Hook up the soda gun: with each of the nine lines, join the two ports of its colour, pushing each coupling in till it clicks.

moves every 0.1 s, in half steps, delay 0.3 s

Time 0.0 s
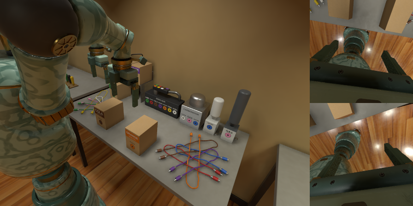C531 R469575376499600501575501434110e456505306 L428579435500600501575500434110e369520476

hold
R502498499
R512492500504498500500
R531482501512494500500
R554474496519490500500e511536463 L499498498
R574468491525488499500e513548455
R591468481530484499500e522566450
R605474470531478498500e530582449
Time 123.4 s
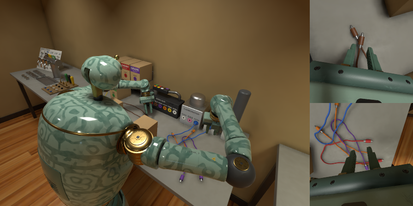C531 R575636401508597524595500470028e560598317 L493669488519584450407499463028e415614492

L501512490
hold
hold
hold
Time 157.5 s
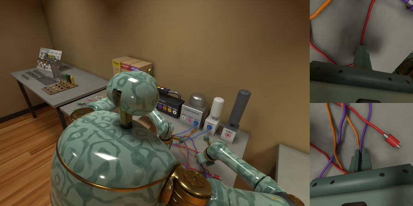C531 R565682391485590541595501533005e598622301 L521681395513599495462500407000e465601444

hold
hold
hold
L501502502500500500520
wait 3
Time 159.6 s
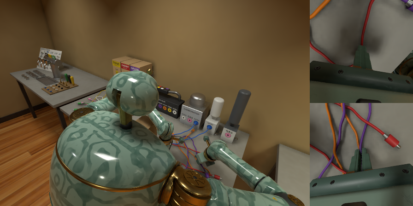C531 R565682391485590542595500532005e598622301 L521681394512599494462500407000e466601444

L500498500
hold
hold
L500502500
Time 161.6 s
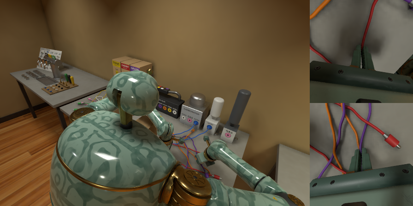C531 R565682391485590542595501532005e598622301 L521682395513599495462500407005e466602444

L508448509
L508442514
L506446522
L505454532
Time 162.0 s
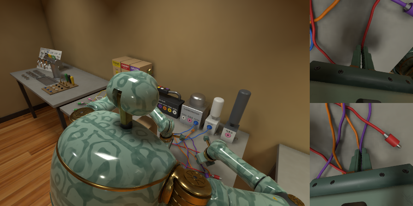C531 R565682391485590542595501532005e598622301 L522676396513599495462500408005e465597444

L502464547
L502472562
L500478567
L499482568
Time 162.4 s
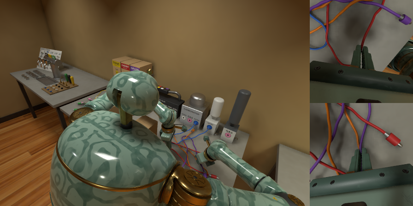C531 R565682391485590542595501532005e598622301 L523664400512599494461500408005e461590445

L492486570499500498500
L487492568
L480498568501500497500
L474500566501500497500
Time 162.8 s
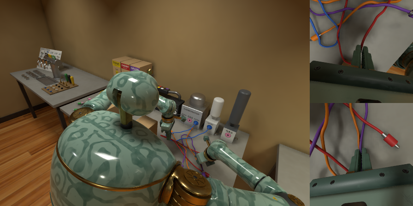C531 R565682391485590542595501532005e598622301 L523659414512599494461499408005e453589448

L469502565500500496500
L468504563
L468506563499500498500
L468506563498500497500
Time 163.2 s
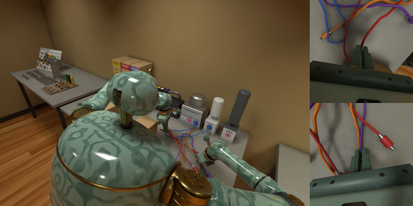C531 R565682391485590542595501532005e598622301 L519658429515599493461499408005e443592452

L472504558
L475504552501500497500
L482502536
L488500523500500500500
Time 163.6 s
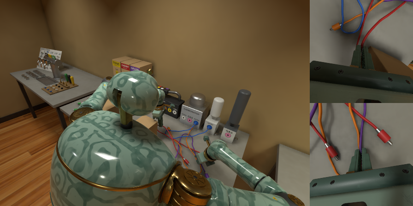C531 R565682391485590542595501532005e598622301 L512659443517598492460499408005e432595454

L495500512
L498500504
hold
hold
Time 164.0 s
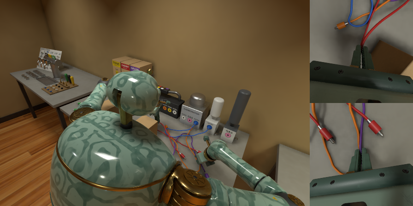C531 R565682391485590542595501532005e598622301 L508659452519598492460500408005e427597454

L496500505499500498500
L489502513498502497500
L479504527498502497500
L470506536500502496500
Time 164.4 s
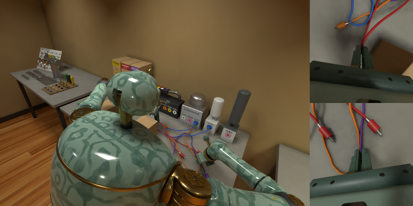C531 R565682391485590542595501532005e598622301 L508659452519598492460500408005e426597455

L464506545499502494500
L460508549496504493500
L460508549496504493500
L460508549499504494500
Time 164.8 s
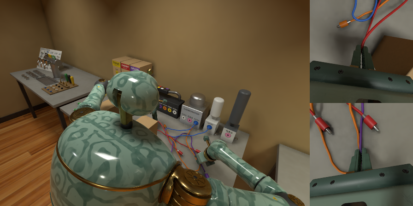C531 R565682391485590542595501532005e598622301 L504660457521597490459500409005e421600455

L460508549499504494500
L460508549496502493500
L460508549498502492500
L459508548499504494500e481504495
